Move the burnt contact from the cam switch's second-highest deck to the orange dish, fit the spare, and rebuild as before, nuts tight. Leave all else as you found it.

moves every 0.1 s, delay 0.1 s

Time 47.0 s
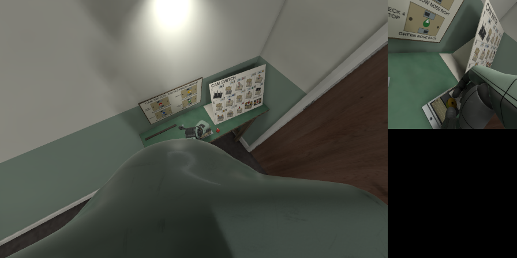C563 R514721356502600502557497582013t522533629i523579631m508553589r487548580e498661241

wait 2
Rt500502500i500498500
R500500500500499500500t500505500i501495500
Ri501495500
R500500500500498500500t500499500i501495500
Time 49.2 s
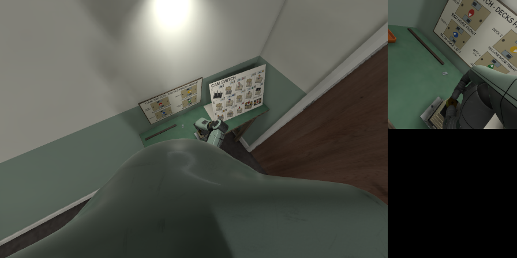C563 R514721357498600503427497568008t522537628i524574631m508554576r486551568e504660258

R500502500499462500500
R500501500499464500500
R500501500499470500500
R500501500499479499500
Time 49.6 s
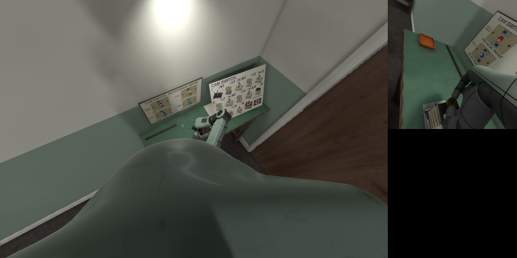C563 R513721357497600501402497519008t522537628i524574631m508554576r486551567e512656276

R501501499499490499500
R501501499
hold
hold
Rt501503498i501496498
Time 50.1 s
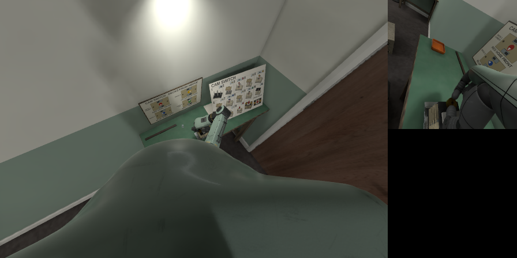C563 R513721357497600500400497505008t522537628i524574631m508554576r486551567e513653282

R501502500500502500500t500501500i500499500
R501502500500509500500t500499500i500501500
R501501499500517499500
R501501499500527499500t500498500i500501500
R501501500500536500500t500498500i500501500
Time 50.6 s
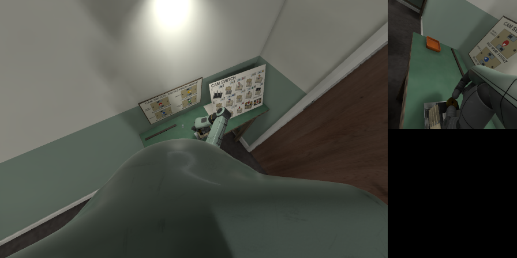C563 R513721357497600501402497518009t522536628i524575631m508554576r486551567e512655278

R501501500500539500500t500497500i499503500
R501500499500539499500t500499500
R501500499501538499500i499502499
R501500499501537500500i500502499m500499503r500499502
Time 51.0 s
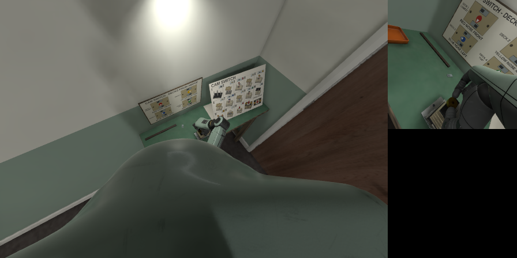C563 R514721357498600501427498568014t522533628i523578631m508554576r486551567e505660261

R501500499501534500500i500501500m500499507r500499506
R500500499501530499500m500498509r500498509
R500500500501528499500m500499508r500498508
R500499500501526499500m499500506r500499506
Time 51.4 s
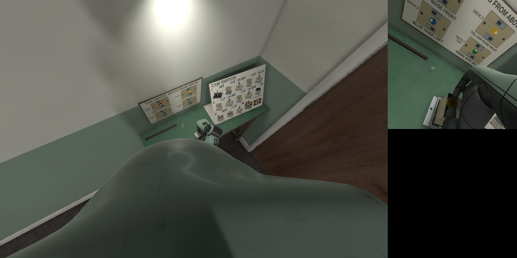C563 R514722357499600502470498595013t522534628i523580630m508552583r487549573e499661247

R500499500501524499500m499501504
R500500500501523499500r500500502
R499500499500523500500
R499500499500523500500
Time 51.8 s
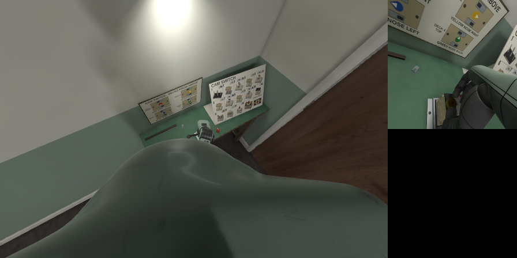C563 R514722357500600503508497600013t522534628i523580631m508552589r487548579e497661241

R500500500500523499500
R500500500500522499500
R499500500500523500500
R499500500500518500500
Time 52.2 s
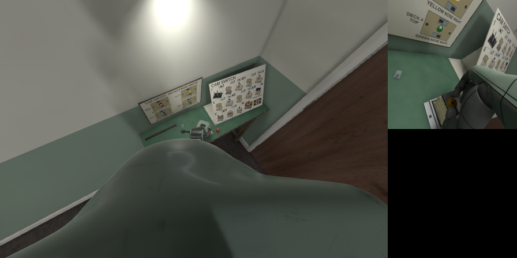C563 R514722356501600502543497590013t522534628i523580631m508552589r487548579e498661240

R500499500500508499500
R500500500500502500500
hold
R500500500
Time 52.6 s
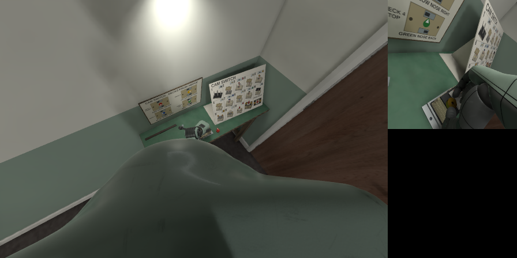C563 R514721356502600502557497582013t522534628i523580631m508552589r487548579e498661241

Rt500503501i500496500
R500500500500499500500t500505500i500495500
Rt500504500i500495500
Rt501498500i501495500
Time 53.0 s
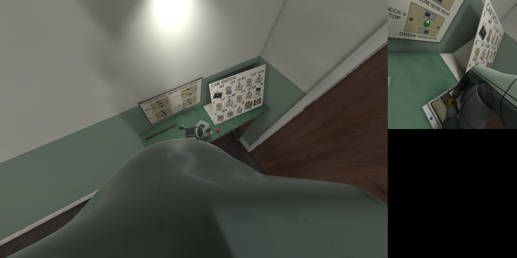C563 R514721356501600502557497582009t522536629i523576631m508552589r487548579e498661241

R500500500500495500500t500499499i500498499
R500501501500487500500t501503498i501496497m500500498r500500498
R500501500500481500500t500506497i501494496m501500496r500500496
R500500500500479500500
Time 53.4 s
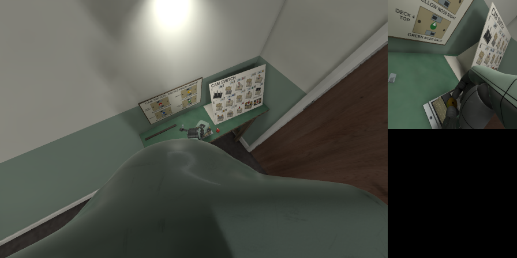C563 R514722356501600502545497589009t523536628i524574630m508552588r487548578e498661240

R500499500500478500500t500505499i501494498m500500496r500500496
R500500500500477500500m500500496r500500497
R500500501501477500500t500505499i501493498m500500496r500500497
R500500500500477500500m500500496r500501497
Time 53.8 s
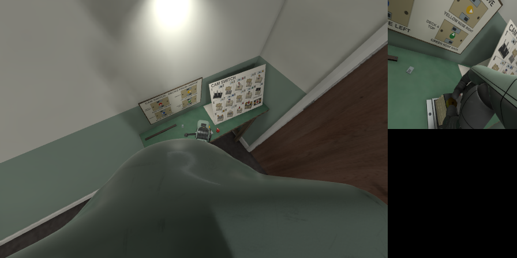C563 R514721356500600502512498599007t523537628i524574630m508552582r487548573e497661240

R500501500500477500500i501493497m500500496r500501497
R500501500500476500500r500501497
R500501500500474500500m500501497r500501497
R500501500500472500500
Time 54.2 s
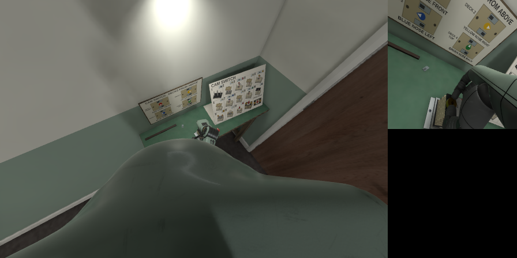C563 R514721357499600503475497597007t523537628i524574631m508553578r487550570e498661245

R500501500499469500500
R500502501499467500500m500501499r500502499
R499502500499464500500
R499501500500462500500
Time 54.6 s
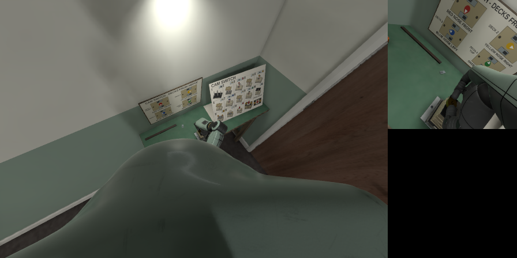C563 R514721357498600502432497573008t523537628i524574631m508554576r487551568e503661257

R499502500499462500500
R500502500499462500500
R500502500499467500500
R500502500499474499500
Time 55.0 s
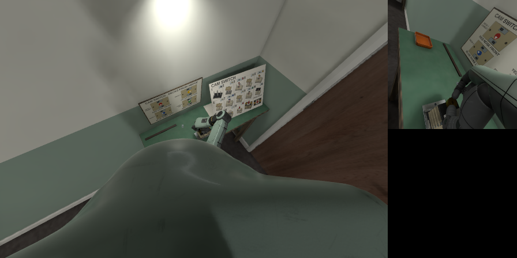C563 R513721357497600501403497524008t523537628i524574631m508554576r487552567e511656274

R500501499499484499500
hold
hold
R500500500500500500500
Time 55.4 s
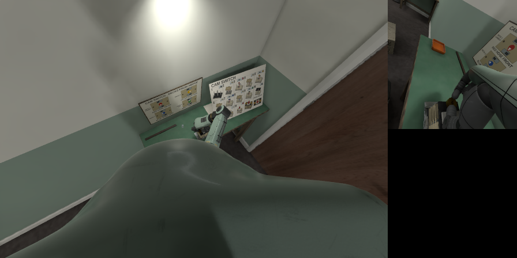C563 R513721357497600500400497504008t523537628i524574631m508554576r487552567e513653282

hold
hold
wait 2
R501501499500501500500t500502499i501496498
R501502499500503500500t500499500i500500501
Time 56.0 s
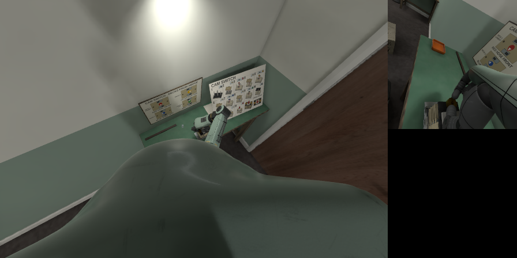C563 R513721357497600500400497504008t523537628i524574631m508554576r487552567e513653282

R501502500500509500500i500501500
R501502500500517500500
R501501499500527500500t500498500i500501499
R501500499500535500500t500498500i499502500
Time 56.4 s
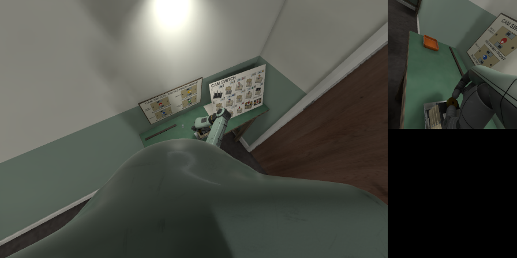C563 R513721357497600500403497524010t522536628i524576631m508554576r487552567e512655278

R501500499501538500500t500496500i499503500
R501500499501539499500
R501500499501539499500t501499501i500502500m500499502r500499502
R501500500501537500500t500501501m500499507r500498506
